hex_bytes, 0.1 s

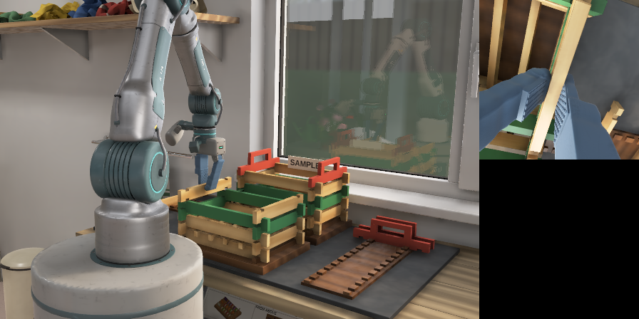R -98 359 1466, -1 100 1, -80 -1 61, 11. Base. Camera 526, 0 18 98, 100 -1 0

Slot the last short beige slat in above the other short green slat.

8017FE827800800800FFF800800800
